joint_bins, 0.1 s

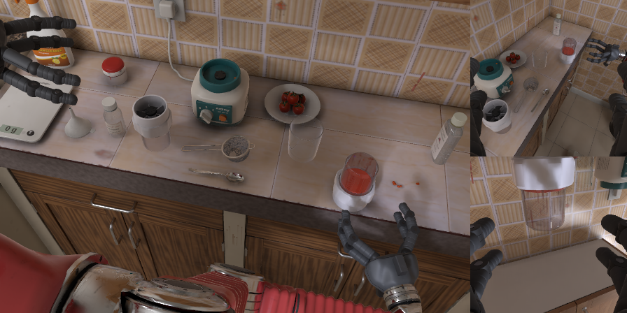R joints 30 -3 92 85 61 -110 173, 437 -491 959, 93 36 5, -36 93 0, 102, tips 18 -59 147, 18 58 147, -18 58 147, -18 -58 147. L joints 35 25 -10 139 -109 84 -85, 415 57 1277, 42 -83 -37, -88 -47 4, 126, tips 18 74 147, 18 -74 147, -18 -74 147, -18 74 147. Torso joints 561. Camera -71 -321 1746, 60 13 -79, 22 -98 0

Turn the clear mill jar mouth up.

130 128 126 124 126 132 125 200 128 130 128 128 126 128 128 126 128 128 130 128 128 128 128 128 128 128 128 255 128 128 128 128 128 128 128 128 128 128 128 128 128
